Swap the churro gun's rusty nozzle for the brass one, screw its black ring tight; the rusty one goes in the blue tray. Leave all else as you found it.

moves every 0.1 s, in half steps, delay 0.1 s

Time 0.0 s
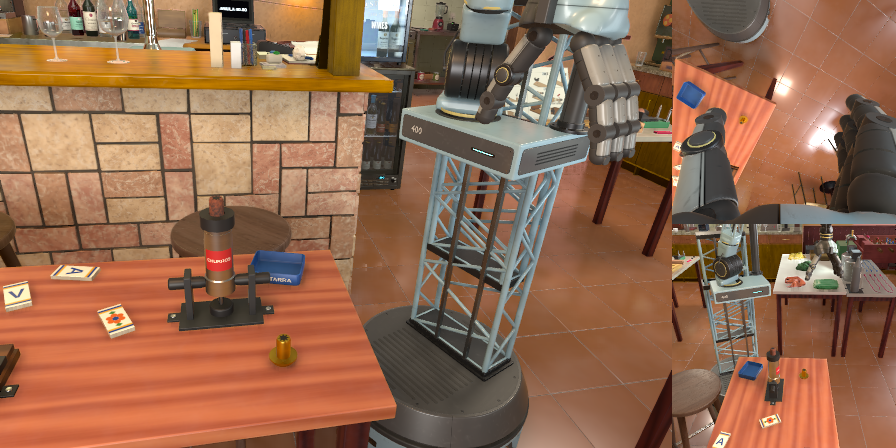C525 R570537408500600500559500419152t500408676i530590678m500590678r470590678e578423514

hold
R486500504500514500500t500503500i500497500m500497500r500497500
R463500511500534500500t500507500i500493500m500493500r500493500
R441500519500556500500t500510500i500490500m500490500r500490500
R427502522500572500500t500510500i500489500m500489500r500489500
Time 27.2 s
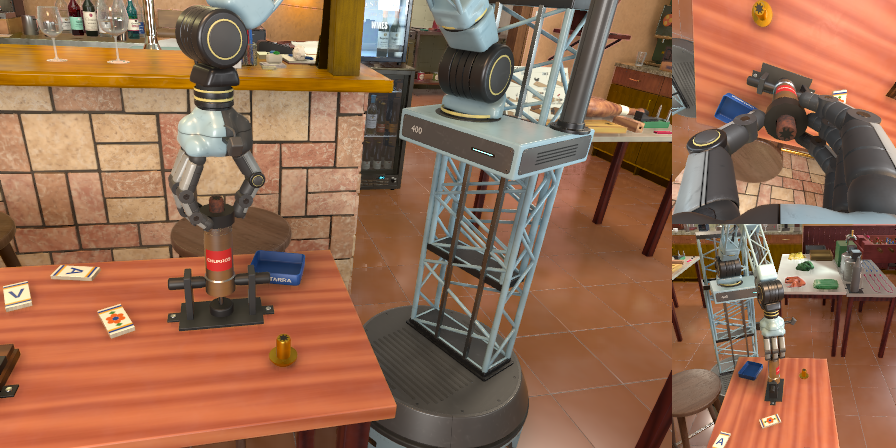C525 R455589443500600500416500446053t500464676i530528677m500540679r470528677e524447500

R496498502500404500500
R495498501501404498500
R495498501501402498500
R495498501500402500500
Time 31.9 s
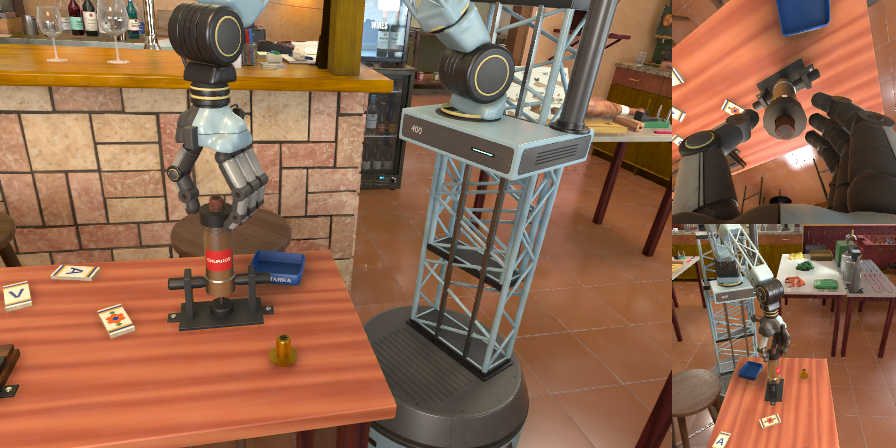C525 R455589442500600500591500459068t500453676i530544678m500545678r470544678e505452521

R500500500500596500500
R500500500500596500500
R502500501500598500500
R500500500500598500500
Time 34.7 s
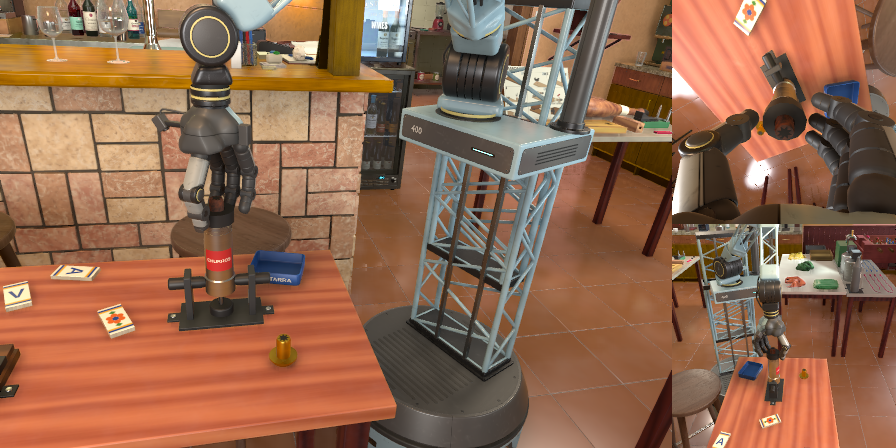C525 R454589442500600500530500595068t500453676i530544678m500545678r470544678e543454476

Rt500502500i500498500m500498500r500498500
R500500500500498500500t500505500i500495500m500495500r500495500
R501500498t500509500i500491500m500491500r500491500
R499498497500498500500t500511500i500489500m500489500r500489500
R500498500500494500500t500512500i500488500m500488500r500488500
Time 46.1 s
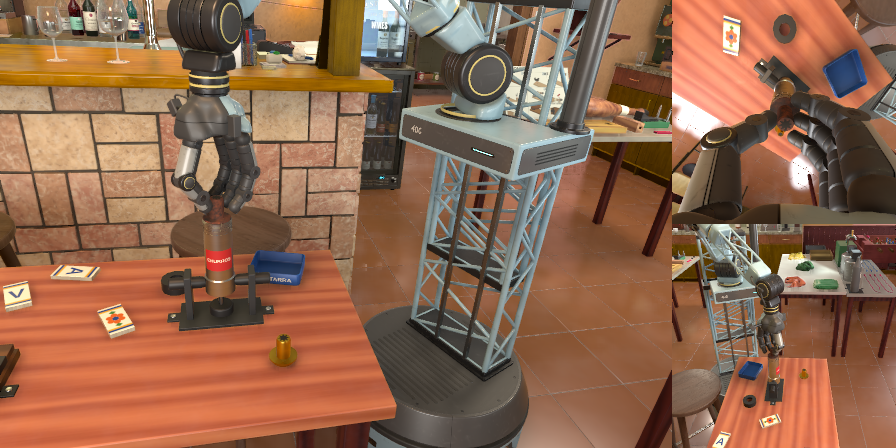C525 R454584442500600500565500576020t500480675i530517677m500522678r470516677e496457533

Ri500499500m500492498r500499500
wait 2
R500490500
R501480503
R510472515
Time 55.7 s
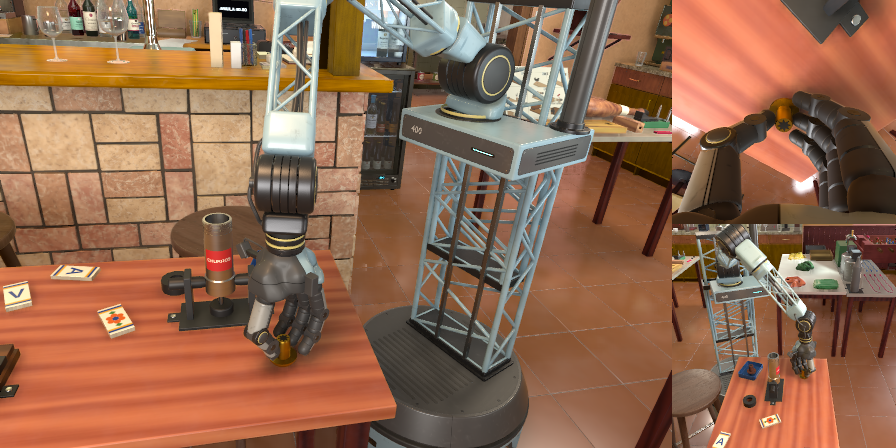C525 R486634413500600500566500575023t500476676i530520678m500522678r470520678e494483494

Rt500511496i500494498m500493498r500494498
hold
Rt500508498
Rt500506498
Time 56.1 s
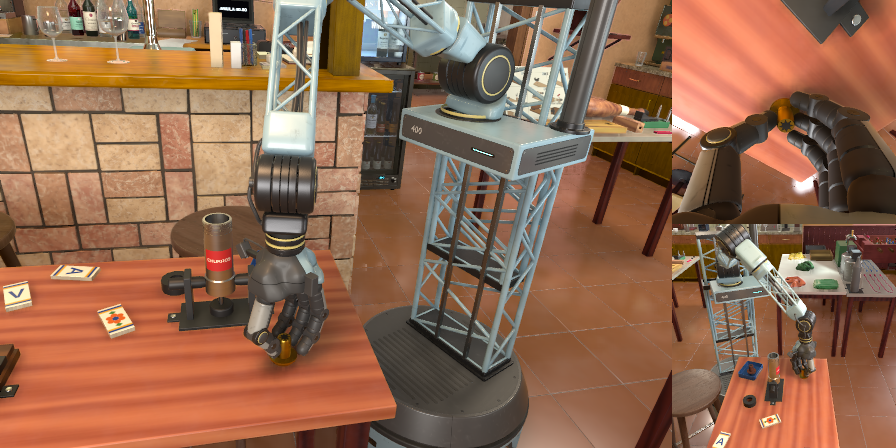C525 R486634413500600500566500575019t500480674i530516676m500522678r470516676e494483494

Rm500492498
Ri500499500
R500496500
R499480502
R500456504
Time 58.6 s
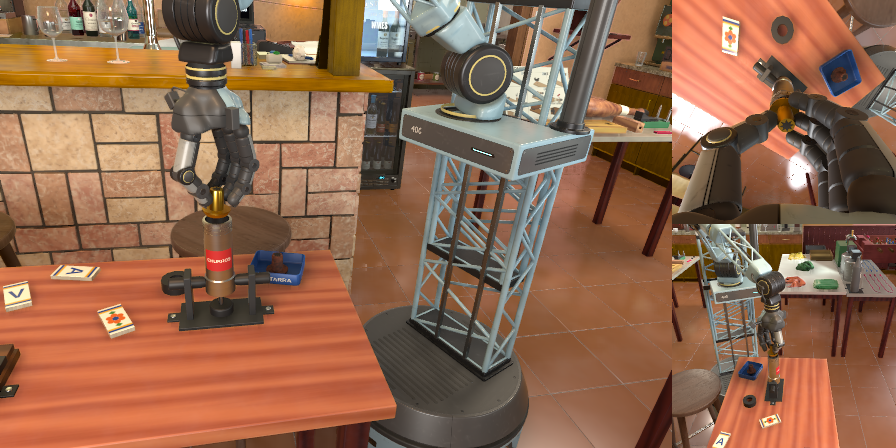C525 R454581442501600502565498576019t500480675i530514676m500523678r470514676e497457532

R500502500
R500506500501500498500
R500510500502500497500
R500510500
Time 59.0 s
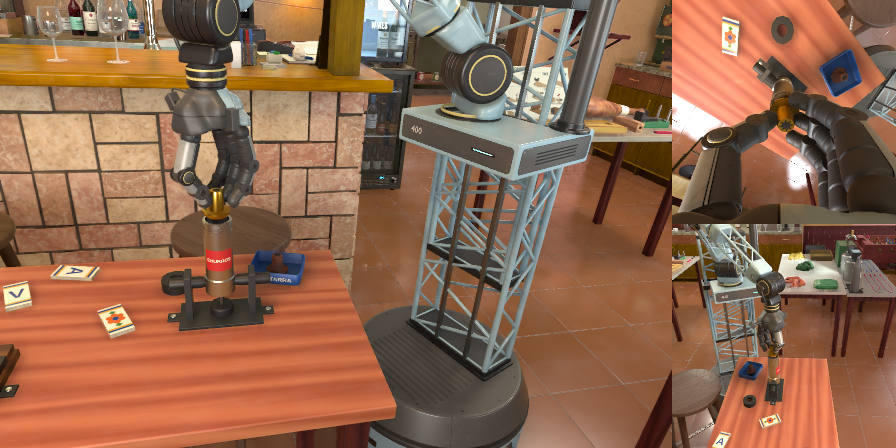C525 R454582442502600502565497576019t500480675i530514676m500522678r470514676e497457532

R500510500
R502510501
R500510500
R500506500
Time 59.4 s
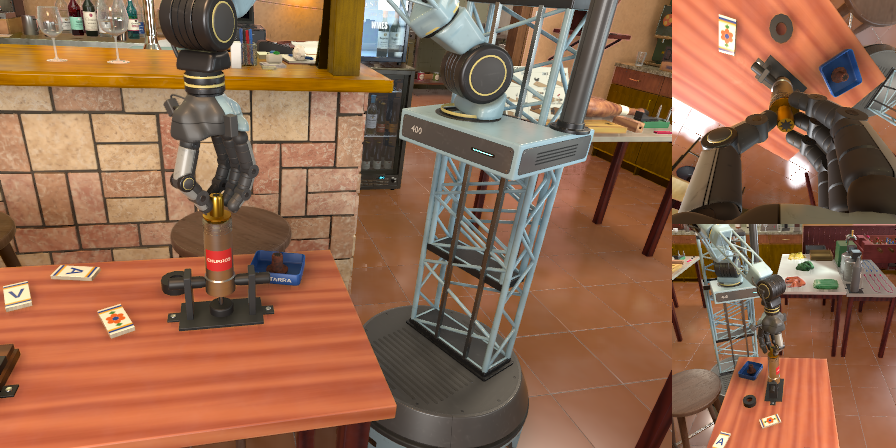C525 R454584442503600503565496576019t500480675i530514676m500522678r470514676e495459531

hold
hold
R500500500t500504499m500494498
R500500500500498500500t500501500m500499500
Rt500499500i500501500m500501500r500501500
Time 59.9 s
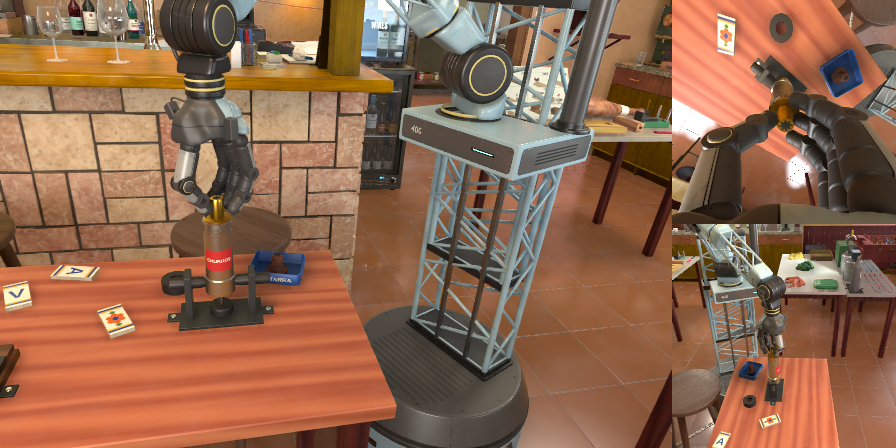C525 R454585442503600503565496576020t500479675i530514676m500522678r470514676e495459531

R500500500500500500500
Rt500499500i500502500m500501500r500502500
Rt500498500i500502500m500501500r500502500
Rt500495500i500505500m500505500r500505500
R502496501t500491500i500511501m500507499r500511501
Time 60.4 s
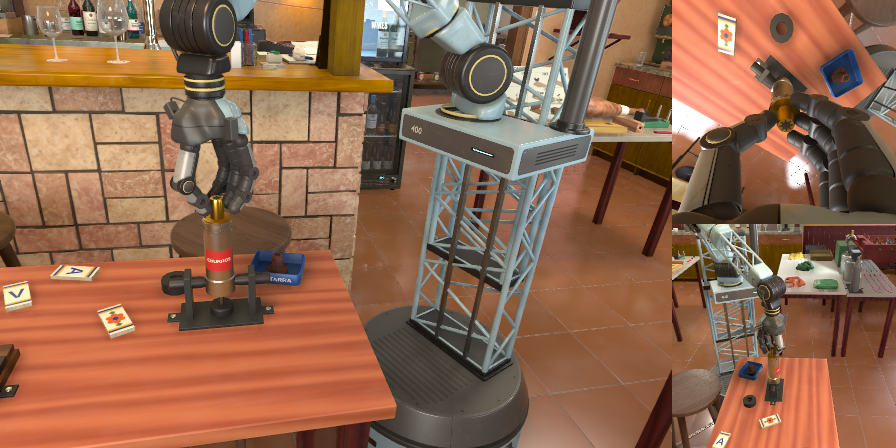C525 R454585442503600503564496576024t500477676i530516676m500525679r470516676e495459531

R502480501t500489500i500514501m500510499r500514501
R500462500t500487500i500516501m500510499r500516501
R497460505t500487500i500515501m500511500r500515501
R494476510500502500500t500487500i500514501m500511500r500514501
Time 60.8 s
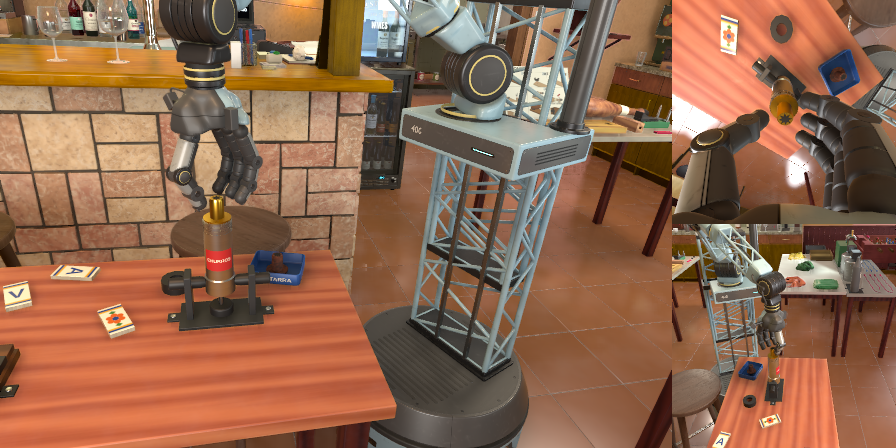C525 R454580442503600503564496576046t500466676i530531678m500535678r470532677e496457532

R488512521500504500500t500487500i500513500m500512500r500513500
R481548528499504502500t500487500i500512500m500512500r500512500
R470576536499506502500t500487500i500512500m500512500r500512500
R463588539499508502500t500487500i500512500m500512500r500512500
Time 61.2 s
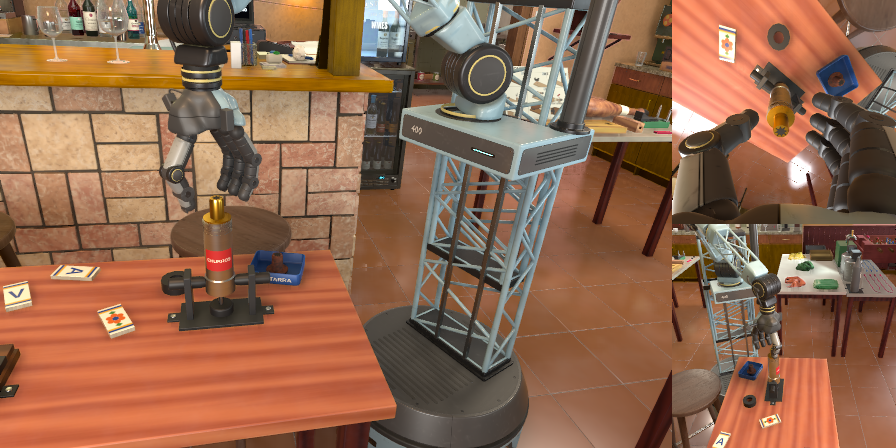C525 R451585447502600502566497575074t500451676i530547678m500549678r470547678e496457534

R457592542499508502500t500489500i500511500m500511500r500511500
R454592540499506502500t500492500m500506500
R450592538499506502500
R448590534499506502500
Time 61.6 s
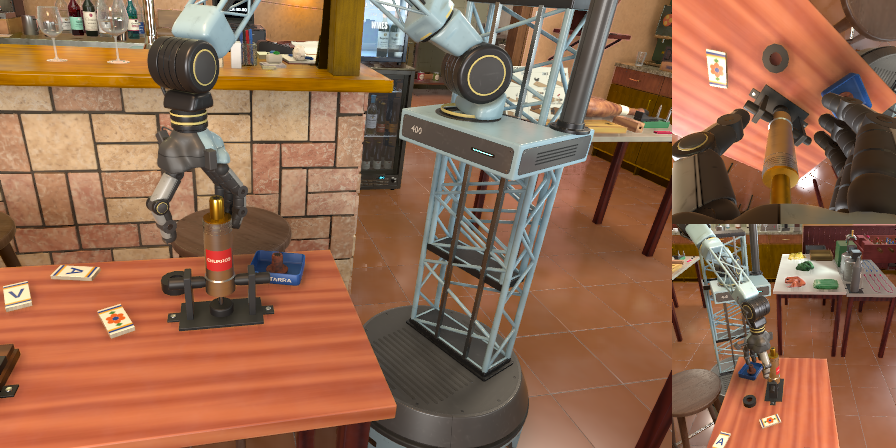C525 R442604455502600502570498571097t500440676i530558678m500560678r470558678e488466535

R447588532498508503500
R448582530498508503500
R455568522
R468554516499504502500
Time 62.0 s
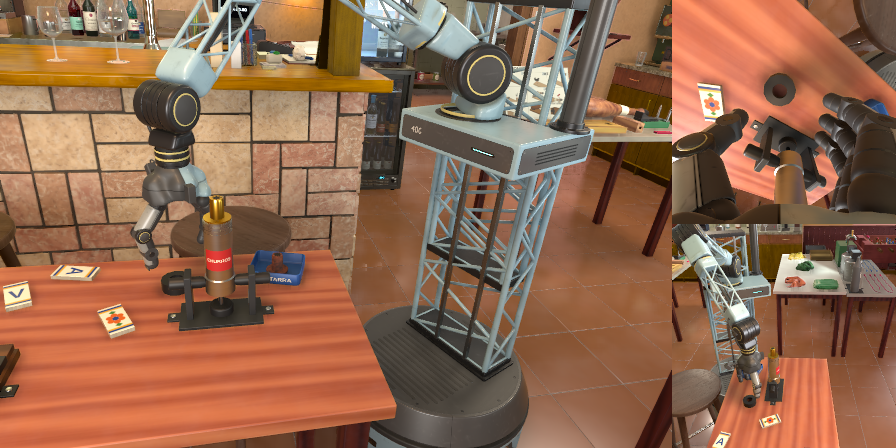C525 R431622461501600501574499567098t500439676i530559678m500560678r470559678e480478536

R482538508
R491524504499502502500
R495512501
R498504499
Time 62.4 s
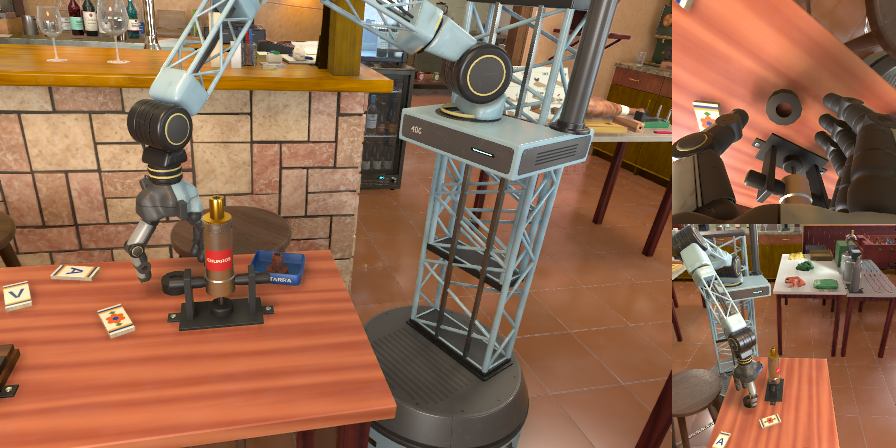C525 R427629463501600500575499566098t500439676i530559678m500560678r470559678e476485536

hold
hold
hold
R500520500t500505500i500497500m500496500r500496500
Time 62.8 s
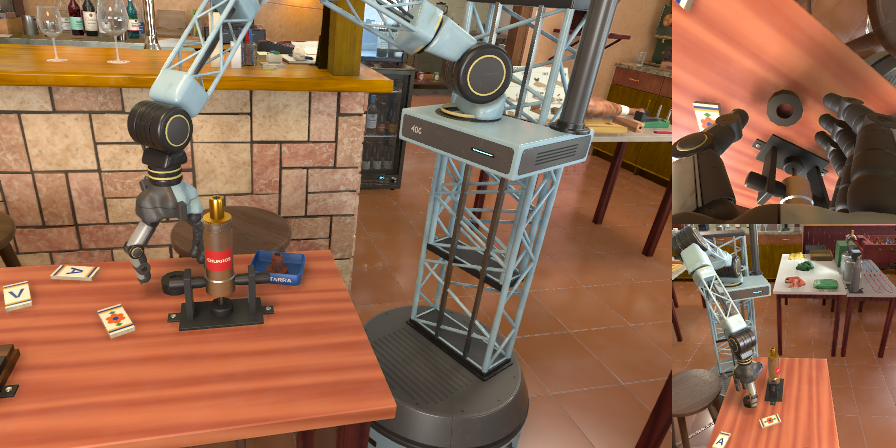C525 R427630463500600500575500566098t500439676i530559678m500560678r470559678e476485535

R500538500t500509500i500493500m500493500r500493500
R500544500t500512500i500490500m500490500r500490500
R500534500i500488500m500489500r500489500
R500518500t500507500i500488500m500488500r500488500
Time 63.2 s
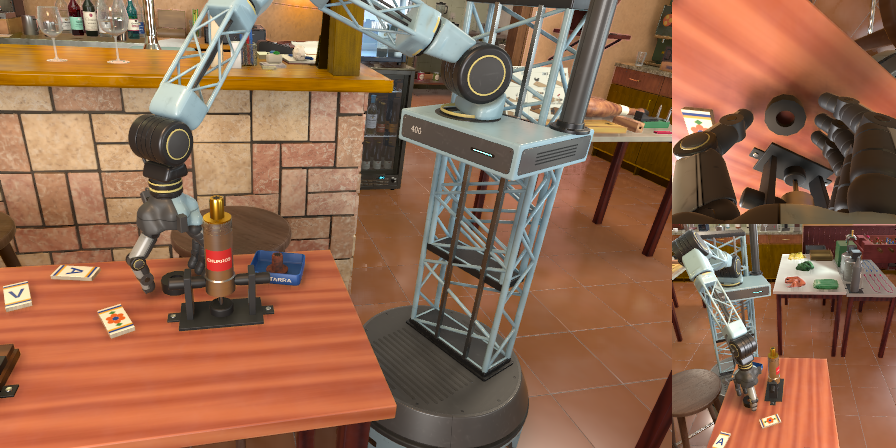C525 R427637463500600500575500566082t500447676i530552678m500552678r470552678e475489534

Rt500507500i500488500m500488500r500488500
R500500500t500509500i500488500m500488500r500488500
Rt500511500i500488500m500488500r500488500
Rt500512500i500489500m500488500r500489500
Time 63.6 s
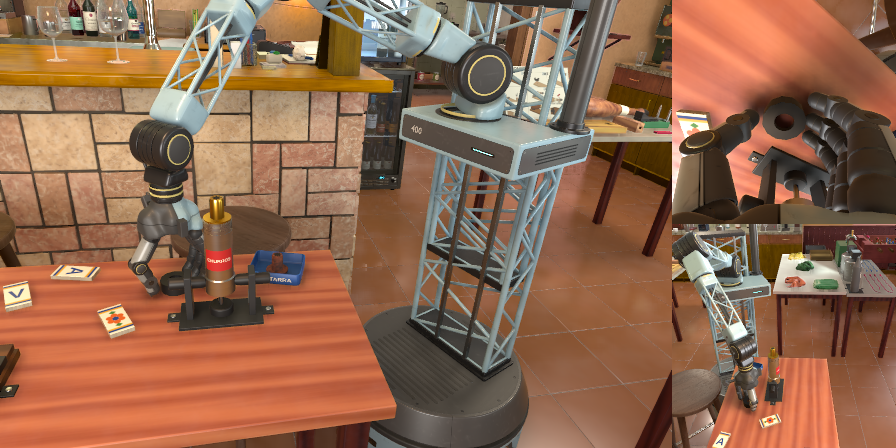C525 R427638463500600500575500566060t500455676i530538678m500538678r470538678e474491533

Rt500504500i500495500m500499500r500495500
Rt500501500i500500499m500499500r500500499
Rt500506498i500499499m500495498r500500499
Rt500511497i500496499m500491498r500496499
Rt500516496i500494499m500489498r500494499
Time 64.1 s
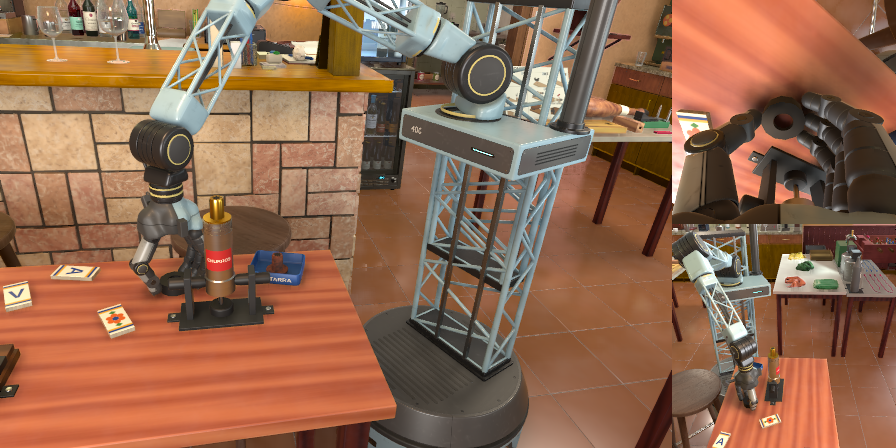C525 R427638463500600500575500566055t500459676i530531677m500537679r470531677e474491533

Rt500514497
Rt500514497i500496499m500486497r500495499
R502490501i500496499m500484496
R502468501m500483496
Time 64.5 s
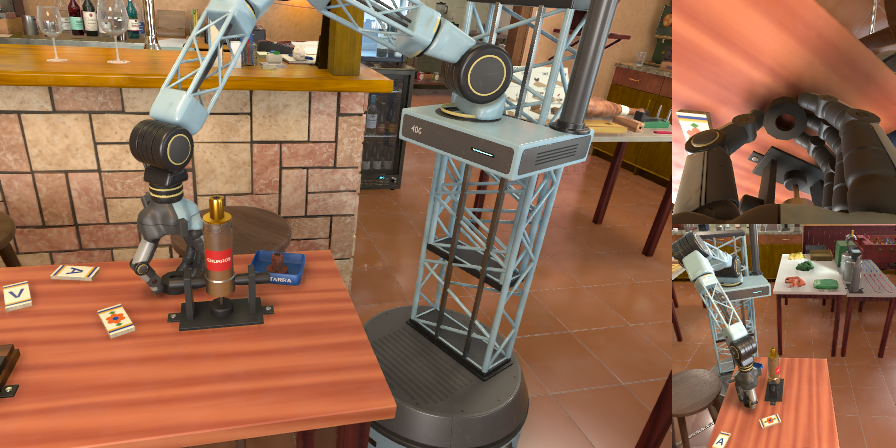C525 R427638463500600500575500566053t500462675i530527677m500539679r470526677e474491533

R504438500500498500500
R512410503500496500500
R520394502500494500500
R525386501500494500500e536430530
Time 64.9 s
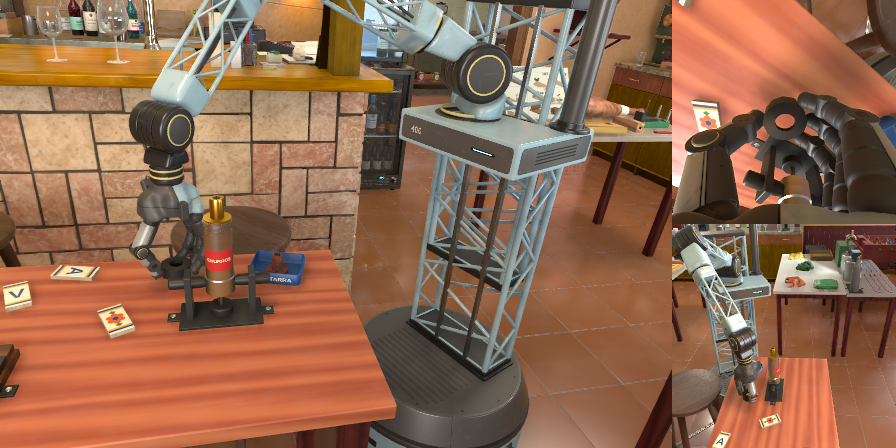C525 R428627463500600500574500567053t500462675i530526677m500538679r470525677e478483536

R530386497501494498500
R533388491501494498500
R536390486500494500500
R542392480501494498500
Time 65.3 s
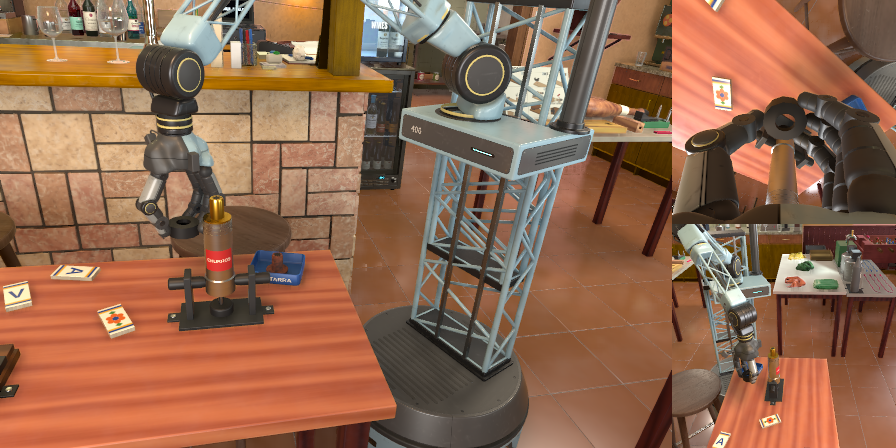C525 R434603462500600500571500570053t500462675i530526677m500538679r470525677e486468541

R545396471501494498500
R552404459501494498500
R557420445501494498500
R560442433501494498500
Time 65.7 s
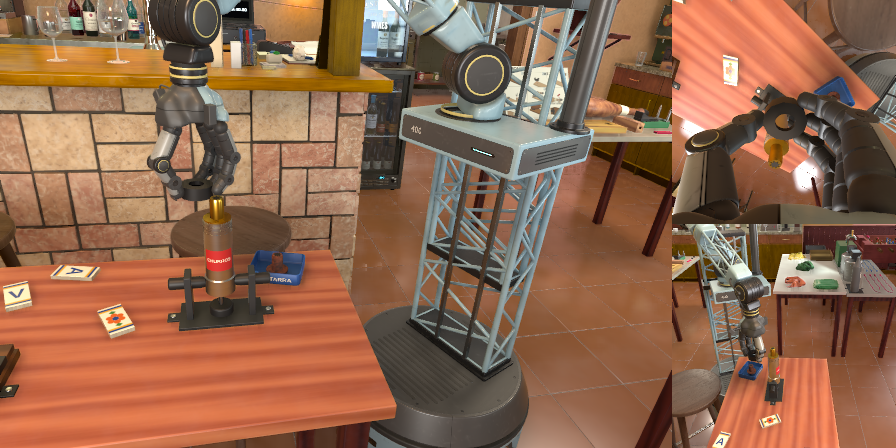C525 R443582457499600500568500573053t500462675i530526677m500538679r470525677e496455542

R551474432499494497500
R535510448
R517532471500498500500
R507534488
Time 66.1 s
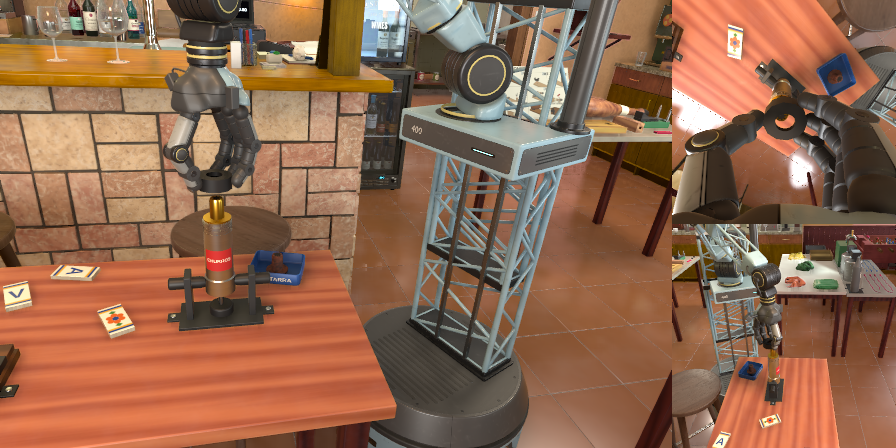C525 R454575444500600500565500576053t500462675i530526677m500538679r470525677e500453536

R502524497
hold
R499504502
hold
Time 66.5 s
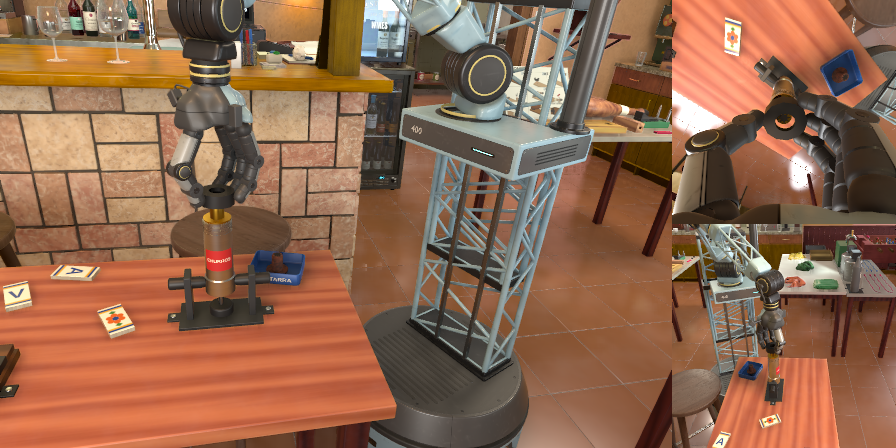C525 R455580442500600500565500576053t500462675i530526677m500538679r470525677e498455533

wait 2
R500500500
R499502497
R498506496
R499508497
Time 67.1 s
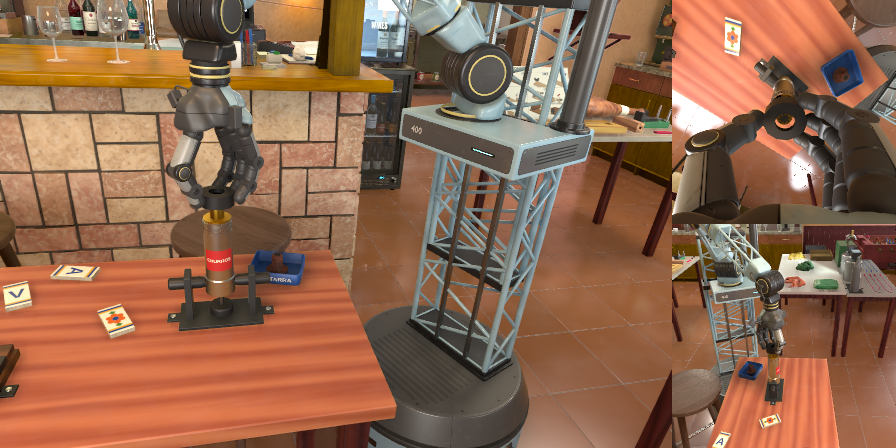C525 R455581442500600500565500576053t500462675i530526677m500538679r470525677e498455533

R500510500
R500512500
R500512500
R500512500
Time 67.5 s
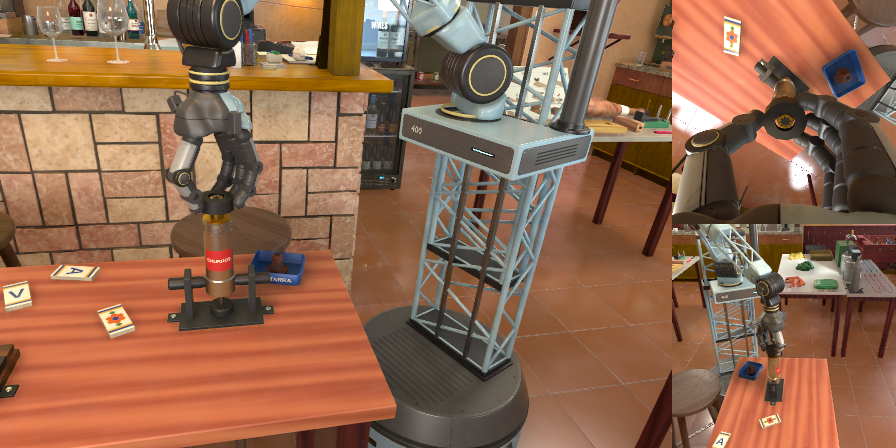C525 R454583442500600500565500576053t500462675i530526677m500538679r470525677e497456533

R502512501
R500512500
R500512500
R500510500
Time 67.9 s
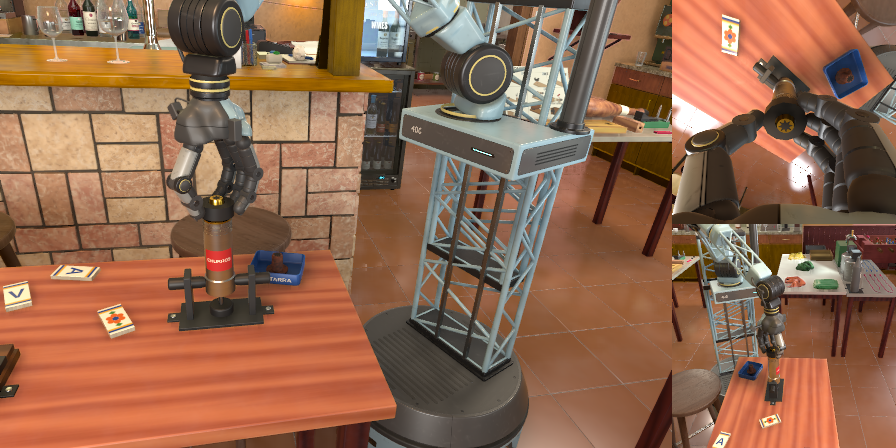C525 R454586442500600500565500576053t500462675i530526677m500538679r470525677e496458532

R500510500
R500510500
R500510500
hold
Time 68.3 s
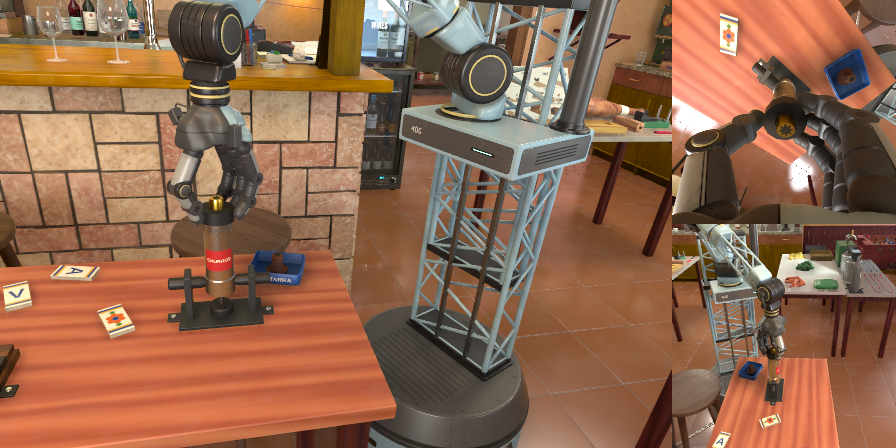C525 R454588442500600500565500576053t500462675i530526677m500538678r470525676e495459531

hold
R500504500500510500500
R500502500499524502500
R500502500499538502500
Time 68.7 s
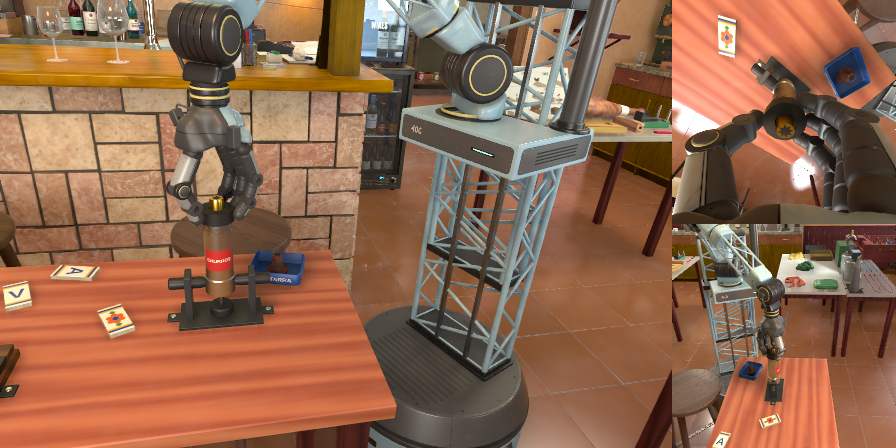C525 R454588442500600501568499573053t500462675i530525676m500538678r470525676e495459531

R500502500497552501500
R499502502498572499500
R499502502500590500500
R499502502500598500500
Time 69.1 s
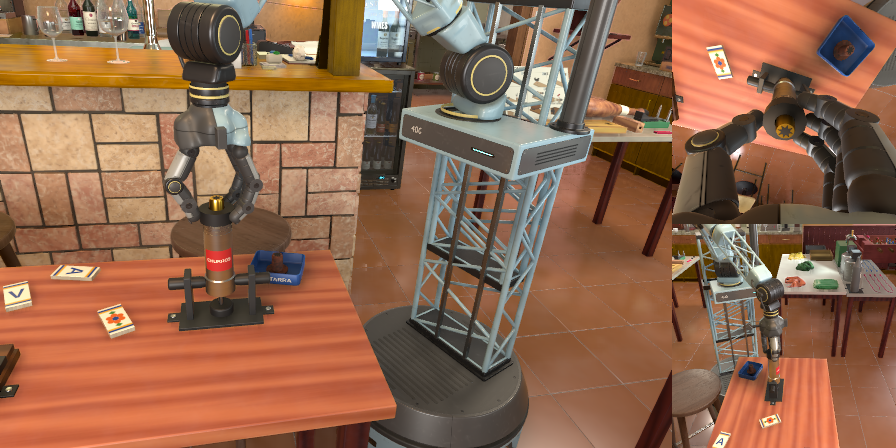C525 R454588442501600500593499538053t500462675i530525676m500538678r470525676e499456528

R499502502499598502500
R498502503499598502500
R498500503502598501500
R499502502502598501500
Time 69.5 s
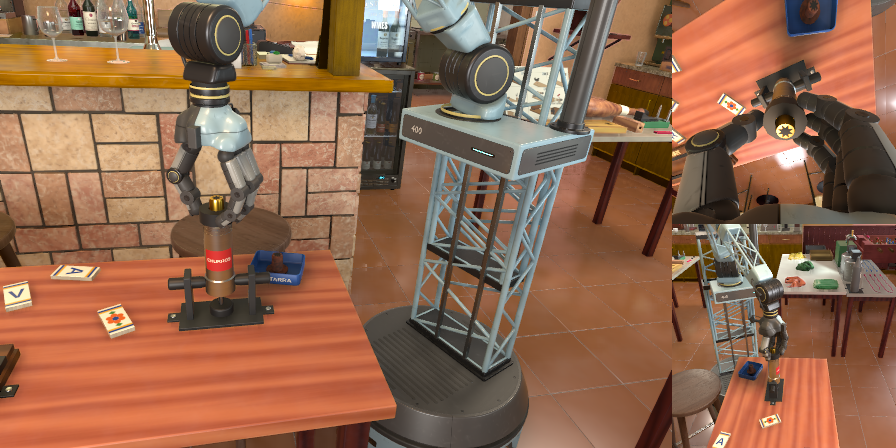C525 R454588442501600500595499468053t500462675i530525676m500538678r470525676e505452522

R499502502500598500500
R501500503499598502500
R501502503502596501500
R501502503502596501500
